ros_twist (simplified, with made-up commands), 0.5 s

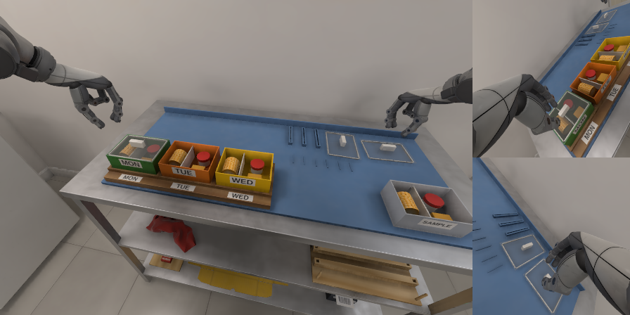R 649 -486 146, 0 0 -100, 98 19 0, 31, tips 15 27 134, 26 74 136, 7 74 135, -11 43 71. L 586 325 215, 1 0 -100, -82 57 -1, 21, tips 15 -32 135, 25 -69 136, 7 -69 136, -11 -44 71. Base. Head 0 42. Camera 138 -1 489, 74 0 -67, 0 -100 0

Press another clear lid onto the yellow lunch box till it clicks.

right_twist: {linear: {x: 0.057, y: -0.066, z: -0.083}, angular: {x: 0.00, y: 0.00, z: -0.45}}
right_gripper: {position: 0.012}
right_thumb: {thumb_x: 0.002, thumb_y: 0.017, thumb_z: -0.004}
right_index: {index_x: -0.001, index_y: -0.007, index_z: -0.001}
right_middle: {middle_x: 0.000, middle_y: -0.006, middle_z: -0.002}
right_ring: {ring_x: 0.000, ring_y: 0.001, ring_z: -0.001}
left_twist: {linear: {x: 0.000, y: 0.001, z: 0.001}, angular: {x: 0.00, y: 0.01, z: -0.01}}
left_gripper: {position: 0.021}
left_thumb: {thumb_x: 0.000, thumb_y: 0.000, thumb_z: 0.000}
left_index: {index_x: 0.000, index_y: 0.000, index_z: 0.000}
left_middle: {middle_x: 0.000, middle_y: 0.000, middle_z: 0.000}
left_ring: {ring_x: 0.000, ring_y: 0.000, ring_z: 0.000}
cmd_vel: {linear: {x: 0.000, y: 0.000}, angular: {z: 0.000}}
head: {pan: 0.00, tilt: 0.00}
